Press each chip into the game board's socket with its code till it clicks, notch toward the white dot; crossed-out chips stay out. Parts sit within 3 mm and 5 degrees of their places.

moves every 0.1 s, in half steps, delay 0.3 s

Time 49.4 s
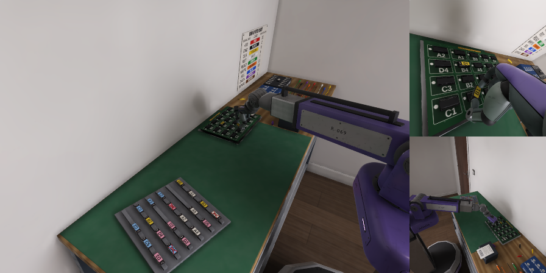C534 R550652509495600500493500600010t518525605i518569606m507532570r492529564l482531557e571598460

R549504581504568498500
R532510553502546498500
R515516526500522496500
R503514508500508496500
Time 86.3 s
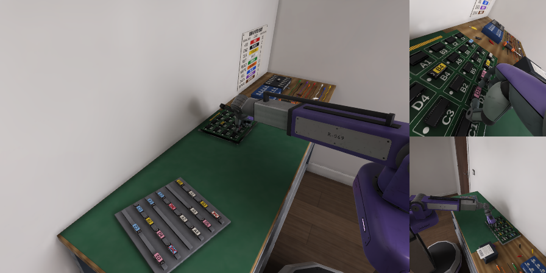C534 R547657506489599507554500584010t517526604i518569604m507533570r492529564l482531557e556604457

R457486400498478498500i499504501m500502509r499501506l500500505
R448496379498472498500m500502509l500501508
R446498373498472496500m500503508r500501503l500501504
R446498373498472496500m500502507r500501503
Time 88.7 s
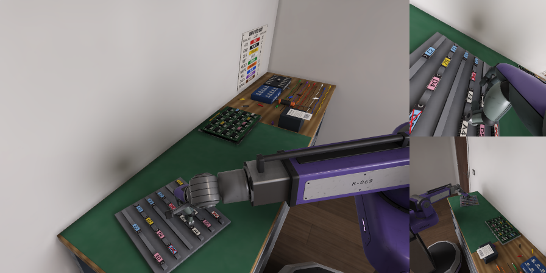C534 R483652366502600502451499587018t517522605i517574605m507536587r491532578l481532570e524598346

R457518404500478498500
R473522443500486500500
R489522477
hold
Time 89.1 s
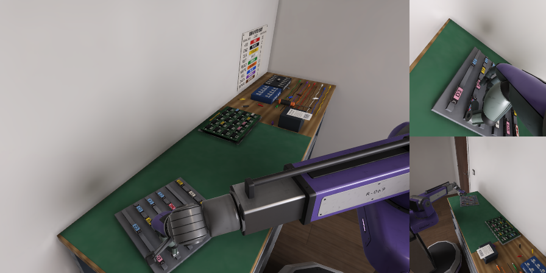C534 R473653343504600503436500577018t517522605i517574605m507536587r491532578l481532570e516599328

R500504500
hold
hold
R502498502
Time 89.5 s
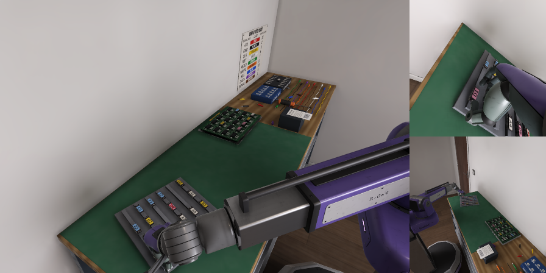C534 R471657339504600503434500575018t517522605i517574605m507536587r491532578l481532570e515602326

hold
hold
R502498504
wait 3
R500504502
R500512502
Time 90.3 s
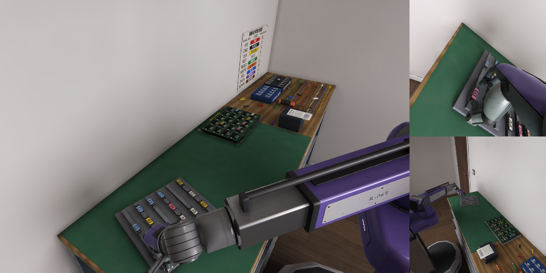C534 R471656340504600503434500575018t517522605i517574605m507536587r491532578l481532570e515602326

R500514502
R500510502t500502499i500499500
Rt501505499i500496500
hold
Rt501504500i501496500
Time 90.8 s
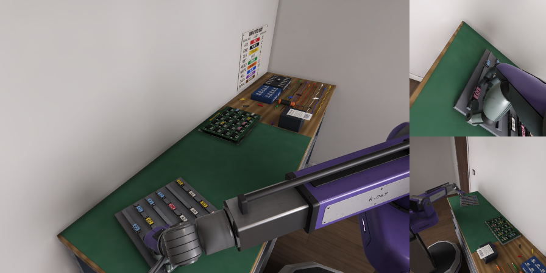C534 R471659340504600503434500575018t517522605i517574605m507536587r491532578l481532570e515604327

Rt500501500i500498500r500500499
Rt500505498i501493497m500499497r500499496l501500498
Rt500509497i501490496m500498496l502499496
Rt500506498i501493497m500498496r500499496
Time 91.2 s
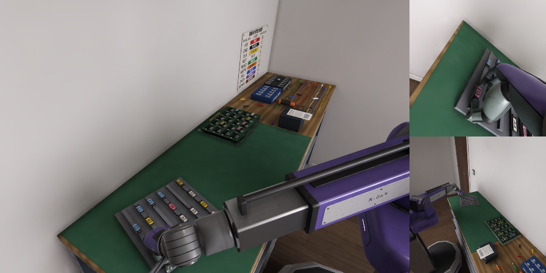C534 R471659340504600503434500575014t517525604i517571605m507536587r491532578l481532570e515604327

Rt500508498i501492498m500498496r500499496l501499496
R502490500t501509497m500498496r500499496l501499496
R502480502i502491497m500499496r500499496l501500497
R505468509t501510496i502489496m500499496r500499496l501500497
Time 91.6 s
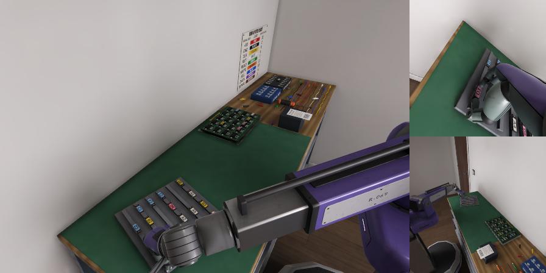C534 R471659340504600503434500575011t517526604i517570604m507534583r492531575l483531566e515604327

R509460525500504500500t501511496i502488495m500499496r500499496
R523468562500512500500t501512495i502487494m500500496r500499496l501500498
R535482599498518500500
R542492622498522502500t500513495i502486494m500500497r500500496l500501498
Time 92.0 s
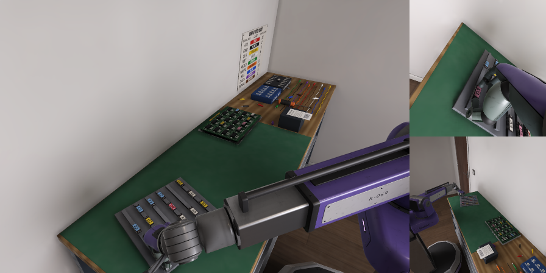C534 R472655341504600503434500576010t518526604i518570605m507532578r492529570l483531562e515600328

R542496626500522502500
R544500626500522502500t500514494i502486493m500500497r500500496l500500498
R544500626500524502500
R544498628500524502500
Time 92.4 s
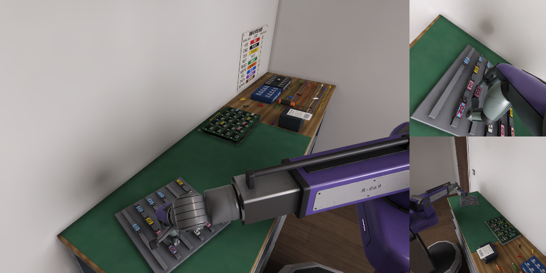C534 R479651361503600502445500583010t518526605i517570605m507532574r492529567l483531559e521598345

R542498626500524502500m500500498r500500498
R544500628500522502500
R542498628502522502500
R544498628502524502500
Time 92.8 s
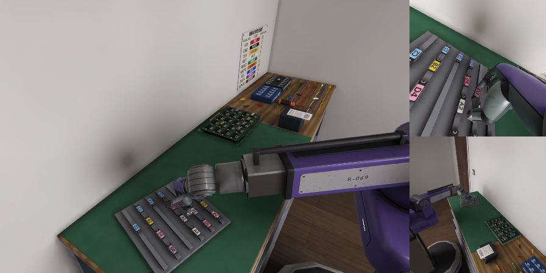C534 R488651386502600500459500591010t518526605i517570605m507532571r492529565l483531557e527598364

R544498626502524500500
R544500626502524500500
R542498626502522502500
R542498628502522502500
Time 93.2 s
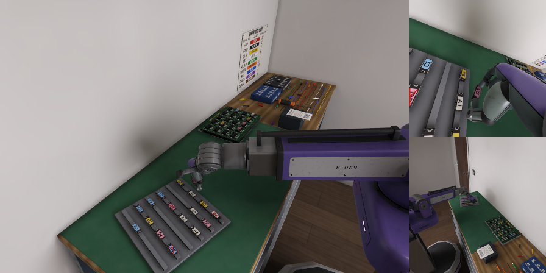C534 R497652412500600500474500597010t518526605i517570605m507532570r492528564l483531557e532598383

R542498626502522502500
R542498626502524502500
R542498626502524502500
R542500626502524502500
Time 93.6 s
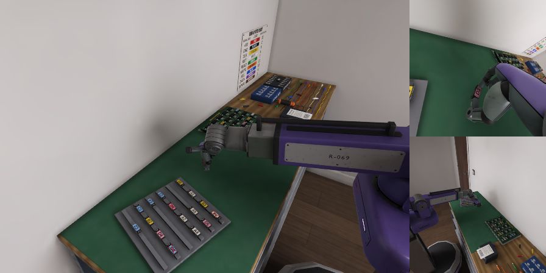C534 R506652437500600500489500599010t518526605i517570605m507532570r492528564l483531557e536598403

R542500626502522502500
R542498626502522502500
R542498626502524502500
R542498624502524502500
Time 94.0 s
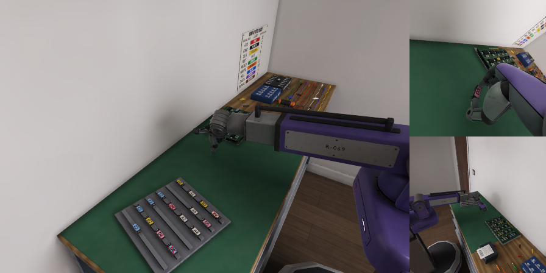C534 R514652462498600500506500600010t518526605i517570605m507532570r492528564l483531557e539598424

R542500626502524502500
R542500626502522502500
R542500626502522502500
R542498626502524502500
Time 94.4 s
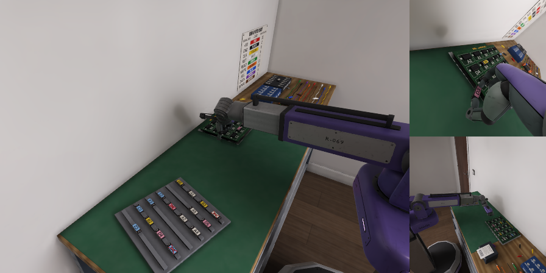C534 R523651488497600501522500598010t518526605i517570605m507532570r492528564l483531557e542598446

R542498626502524502500
R542498624504522502500
R540500624504522502500
R537502615502522502500
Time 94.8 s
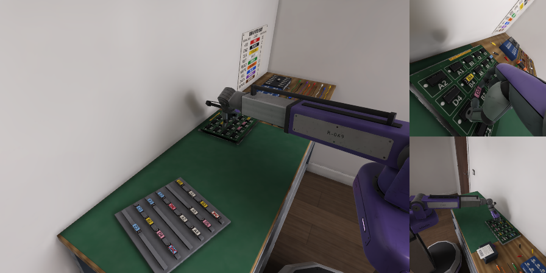C534 R532652513496600501537500593010t518526605i517570605m507532570r492528564l483531557e544599469

R533504601502518500500
R523508566502512500500
R512512531
R503512508502502500500
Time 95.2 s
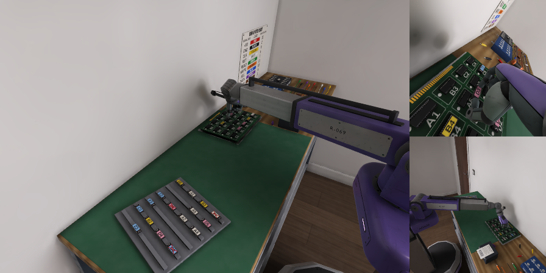C534 R541652537495600503551500586010t518526605i517570605m507532570r492528564l483531557e547600492

R500508500
R500504498
hold
hold
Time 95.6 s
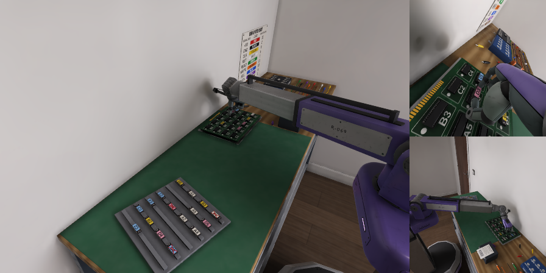C534 R543655544495600504554499584010t518526605i517570605m507532570r492528564l483531557e547602496

hold
hold
Rt499513494i503485492
R500498496
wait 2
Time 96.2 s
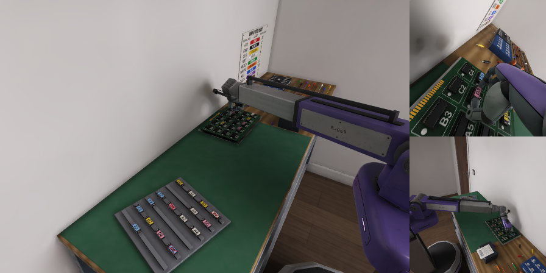C534 R543655544496600504554499584010t518526605i517570605m507532570r492528564l483531557e547603495

hold
R500502498498502496500
R500504500495502494500
R500506500495502494500
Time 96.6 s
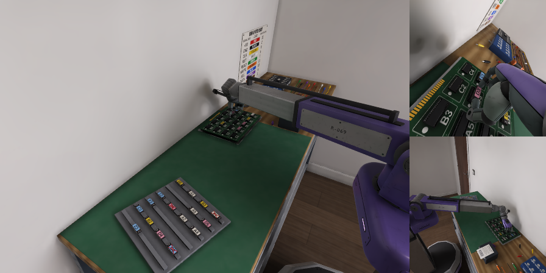C534 R543655544496600504554499584010t517526605i517569605m507532570r492528564l483531557e547603495

R502506500
R502508498
R502512498
R500516498
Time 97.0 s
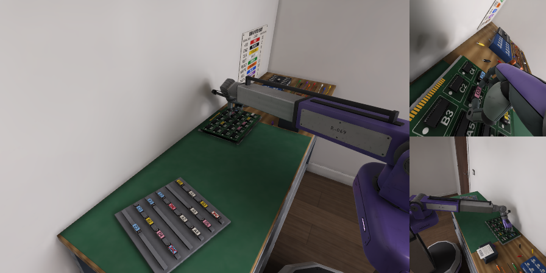C534 R543657544499600502555499583010t516526605i517569605m507532570r492528564l483531557e545604497

R500520498
R500520498
Rt501514496i502486495
hold
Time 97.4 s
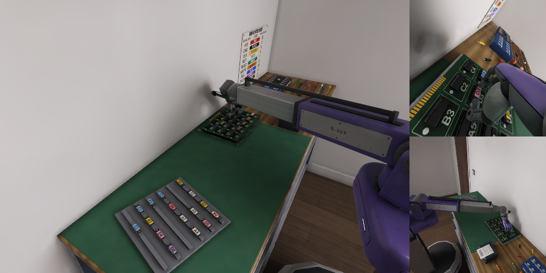C534 R543658544499600502555499583011t517526603i518570604m507532570r492528564l483531557e545605497

hold
R502508498
R502500498t501511497i502489497
R502494500t500503499i500496499r500500499
R502486498t500499499i500500499r500500501
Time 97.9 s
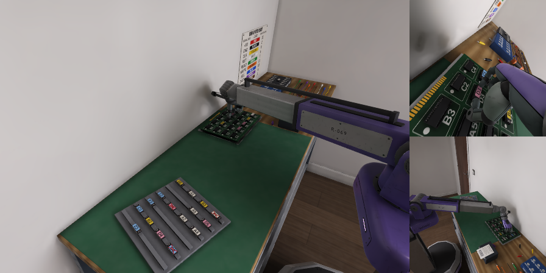C534 R543658544499600502555499583010t517526603i517570604m507532570r492528564l483531557e545605497

R497472490500498502500i500501499r499500500
R489460475500496500500t500498500i500502500m500500501r500500501l500500501
R469468439500488500500t499496501i499504501m500501508r500500504l500500502
R449482407500480500500m500501511r499502509l500501508
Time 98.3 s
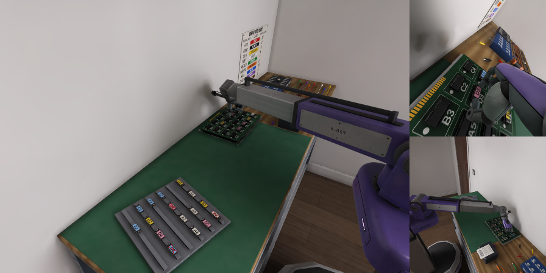C534 R542656543499600502555499584011t517525603i518570604m507532570r492528565l483531557e545603496

R439492388498474498500t500498501m500502511l500500506
R437498386498474498500i500501501m499503509r499502508l500501509
R437500386498474500500r500501503l500501506
R437498384500472500500r500501503l500501506
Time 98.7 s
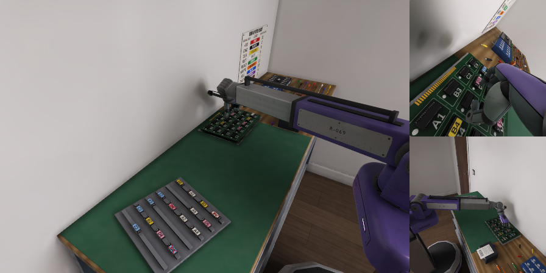C534 R533652527499600501544499590016t516522604i517573605m507533580r491530572l482531563e540599480

R437498384500472498500m500501502l500501502
R437498384498474498500r500500501l500501502
R437498386498474500500
R437498386498474500500
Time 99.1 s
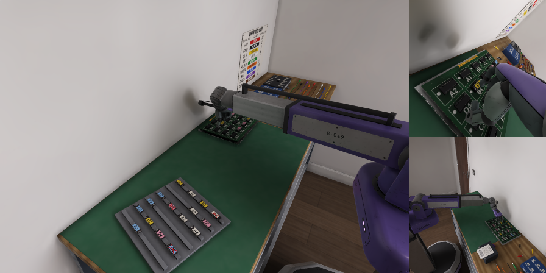C534 R520652504500600501526499596018t517522605i517574605m506536586r491531578l482532569e534599458

R437498386498474500500
R437500386498474498500
R437500384498474498500l500500501
R437500386498474498500
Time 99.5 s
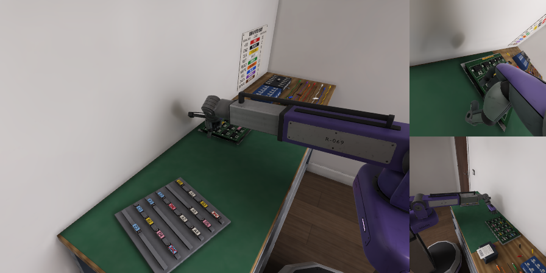C534 R506651481501600501508499600018t517522605i517574605m506536586r491531578l482532570e528598438

R437498388498474500500
R437498388498472500500
R437498386500472500500
R437500386500474500500
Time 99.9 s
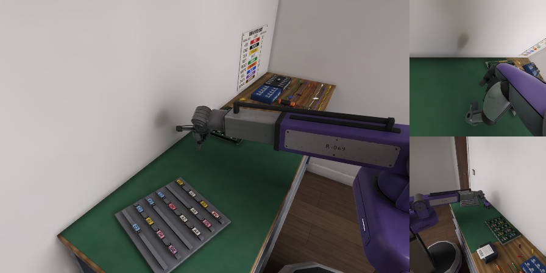C534 R493652457502600501490499599018t517522605i517574605m506536586r491531578l482532570e520598418

R439500388498474500500
R437498386498474498500
R437498386498474498500
R437498384500474500500
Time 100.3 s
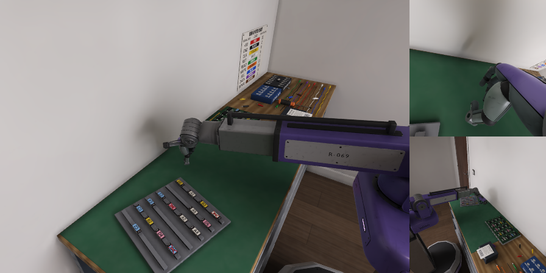C534 R479652434503600502471499596018t517522605i517574605m506536586r491531578l482532570e513598400

R439498388500474500500
R437498386498472500500
R437498388498474500500
R439500390498474500500
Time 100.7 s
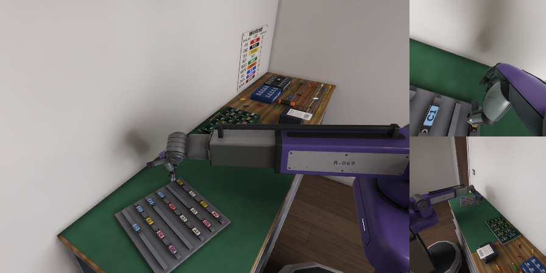C534 R466652411504600503454499589018t517522605i517574605m506536586r491531578l482532570e505598382

R444506398500476500500
R452516415500480500500
R472522449498488500500
R490522481498494500500
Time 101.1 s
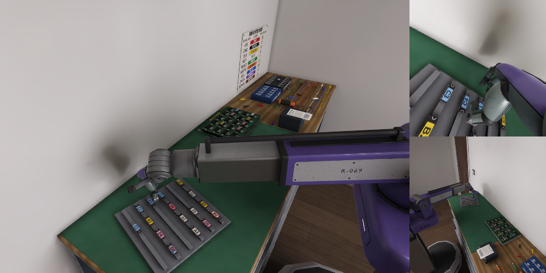C534 R453652388504600503439500579018t517522605i517574605m506536586r491531578l482532570e496599366

hold
R502502502
hold
hold
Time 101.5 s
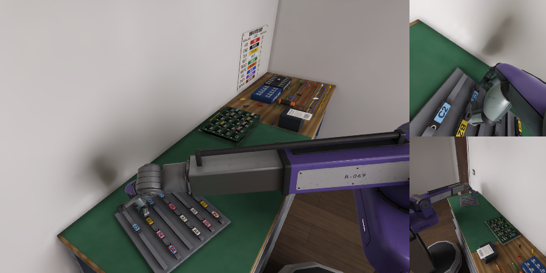C534 R449657381504600503434500575018t517522605i517574605m506536587r491531578l482532570e493603361

hold
hold
R502496504
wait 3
R504504502
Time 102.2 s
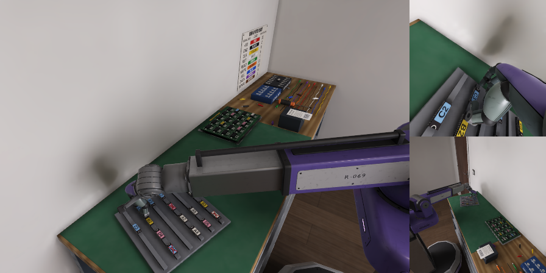C534 R449657382504600503434500575018t517522605i517574605m506536587r491531578l482532570e493603362

R504510502
R504512502
R502510502t500502500i500498500
Rt501505500i501495500
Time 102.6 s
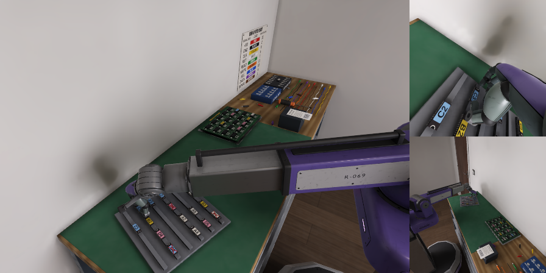C534 R449658382504600503434500575018t517522605i517574605m506536587r491531578l482532570e493604362

hold
Ri500495500
Rt500501499i500497499
Rt500506497i501492496m500499497r500499496l501500498
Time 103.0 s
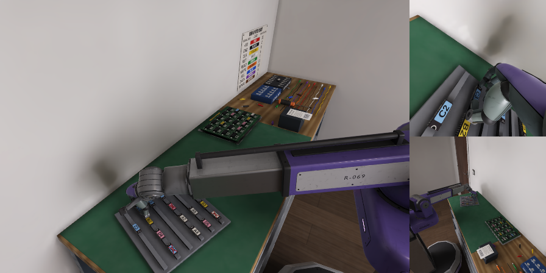C534 R449659382504600503434500575014t517525605i518571606m506536587r491531578l482532570e493605362

Rt500503498i501496498m500498496l501499497
R502490500t500504498i500495499m500498496r500499496l501499497
R504480502t501505498m500499496r500499496l501500497
R509466509500496500500t501506498i501493498r500499496l501500497
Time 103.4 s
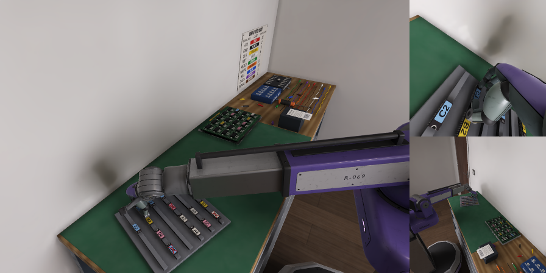C534 R449659382504600503434500575013t517525604i518569605m506535584r491531576l482532568e493605362

R517458524500490500500t500506498i501492497m500499497r500499496
R539466560498474502500t500507498i502491496m500499497r500500496l501500498
R563482594498460502500
R577492614498450502500t500509497i502489495m500500497r500500497l501500498
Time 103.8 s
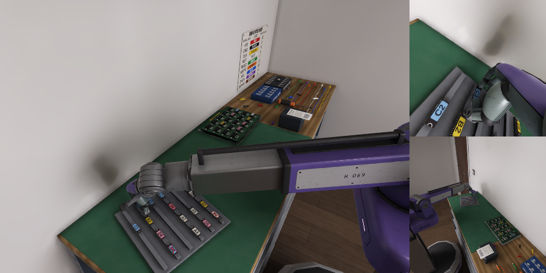C534 R450654384504600503432500573011t518525604i517569606m506534580r492529572l482531564e495600364

R577496616496450502500m500500497r500500496
R578498618496450502500
R578498618498448502500t500511496i502487494m500500498r500500497l501500499
R580498618498448502500t500512496m500499498r500500497l501500499
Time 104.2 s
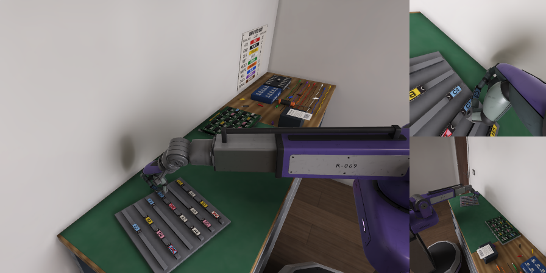C534 R464652404502600502412501548011t518525604i518569605m506533576r492529569l483531562e514598387

R577498616498448502500
R578498618498448500500t500513495i503485493m501500497r500500496l501500498
R575498616498448500500
R575498616496448500500
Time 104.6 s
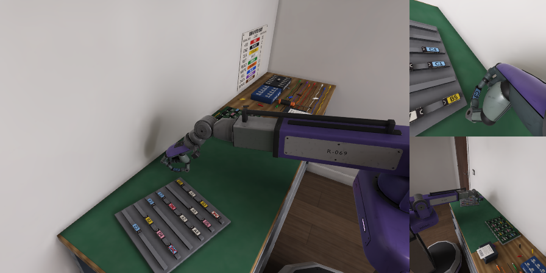C534 R480651428500600501401500514011t518525605i517569605m506533574r492529567l483531560e530598416

R575500616496448498500t500514494i502485492m500500498r499500498l500500499
R575500614498448498500
R575500616498448498500
R575498614498448498500
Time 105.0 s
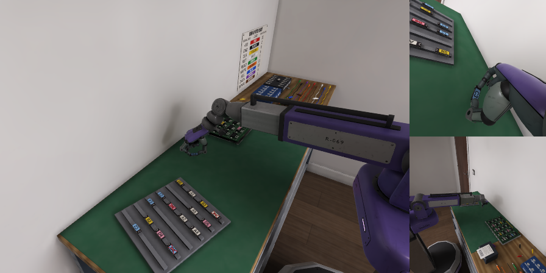C534 R496651451499600498402499478011t518525605i518569605m507533571r492529565l483531558e541599445

R575498616498448496500
R575498614500448496500
R575500616500448496500
R568502605498452496500
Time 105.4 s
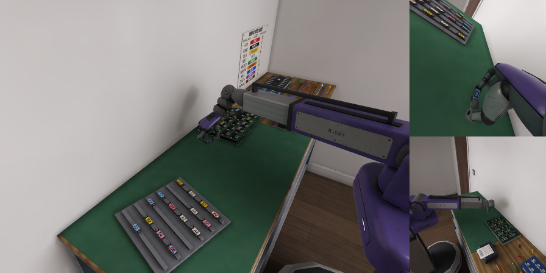C534 R511651475500600496417498445011t518525605i517569605m507533570r492529564l482531557e548599475

R561506594500456496500
R539510560500470496500
R519514528
R505514506502496496500
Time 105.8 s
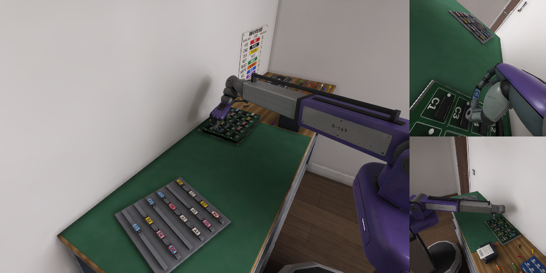C534 R526652497502600496440498420011t518525605i517569605m507533570r492529564l482531557e552600502

R500510500
hold
hold
hold
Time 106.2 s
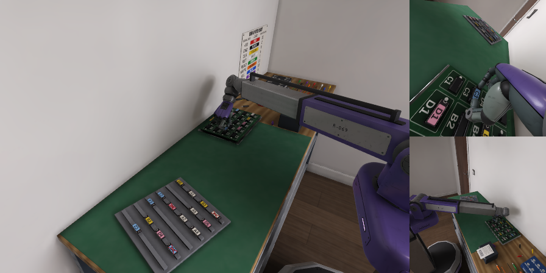C534 R529655500504600496445499416011t518525605i517569605m507533570r492529564l482531557e551602506

R500498498500498500500
R500498498500498498500
R500500498495496492500
R500500498490494487500
R500502500
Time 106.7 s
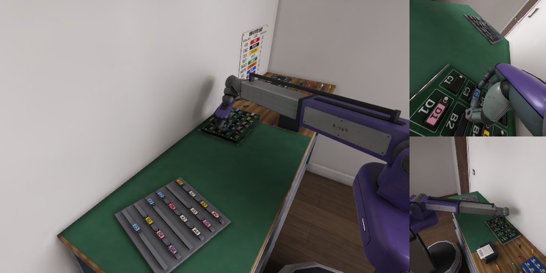C534 R529655500505600496446499416011t518525605i517569605m507533570r492529564l482531557e551603506

R500502500
R502504498
R502506498
R502510500
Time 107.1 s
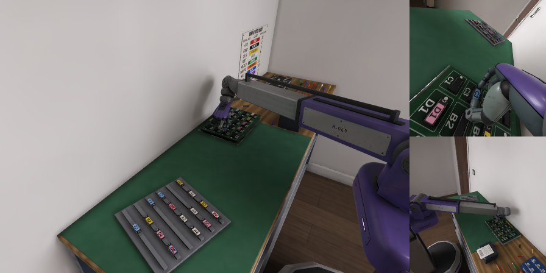C534 R528656500511599492448499415011t518525605i517569605m507533570r492529564l482531557e547604508

R502512500t499514494l501500500
R500516498
R500522498
Rt501514495i503485494
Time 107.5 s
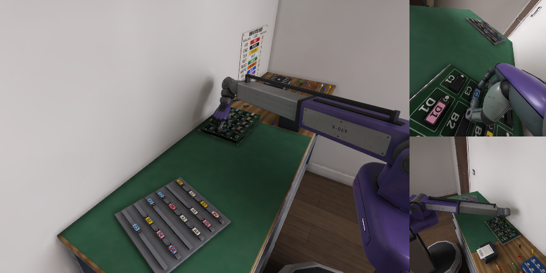C534 R529657500510599492448498415011t518525605i517569605m507533570r492529564l482531557e547605508

R500520498
hold
R502518498
hold
R502514498
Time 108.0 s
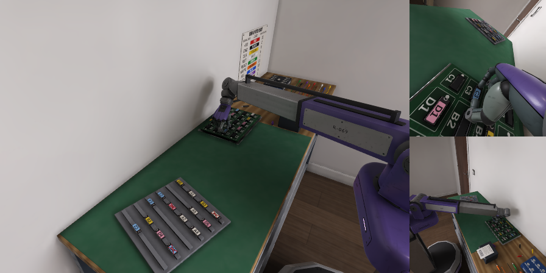C534 R528658500510599492448498415011t519525604i518569604m507533570r492529564l482531557e547606509

R502504498
R502498498t500508498i501493498
R502492498t500500499i500500499r500500501l500500501
R499480492500498500500t500499499i500501499r500500501l500500501
R496464482500496500500i500501499r500500499l501500500
R483464454502488500500t499497501i499504501m500500504r500500503l500500502
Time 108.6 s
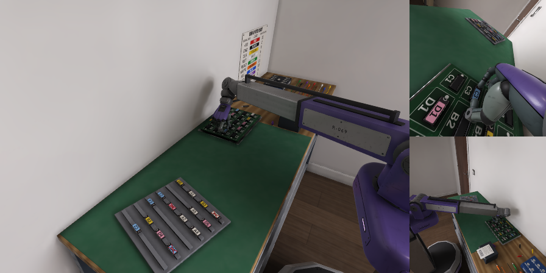C534 R528658500510599492448498415011t519525605i518569605m507533570r492529564l482531557e547605508

R466476413502478502500i499504501m499502508r500501505l501499506
R455490382502470504500i499504501m499502509r500501506l500501507
R451496371500468504500t499499500m499503509l500501504
R449498371500468504500m500502507r499501503l501500505
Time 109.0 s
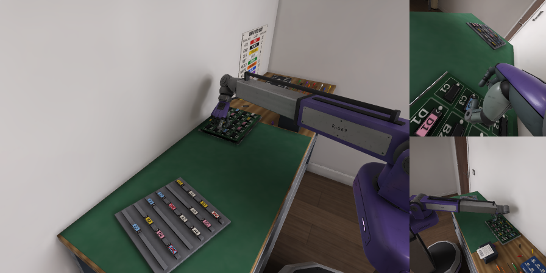C534 R525652491511599494455499411015t518522605i518572605m507533574r492529567l482530560e542600500

R449498371501468506500m500501506r499501503l500501507
R452498373501468506500r499501503
R451498371501468506500r500501503l500502504
R450498373498468504500m500500501r500500502
